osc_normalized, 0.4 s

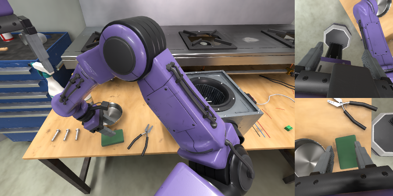R 449 -203 79, -29 -41 -86, -82 57 0, 49. L 421 -52 441, 0 0 -100, 0 -100 0, 94. Camera 106 -61 584, 49 -53 -69, -74 -68 0

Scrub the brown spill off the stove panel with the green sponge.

[-0.038, 0.031, -0.104, 0.001, 0.000, 0.029, -0.58, 0.000, 0.000, 0.000, 0.000, 0.000, 0.000, -1.00]
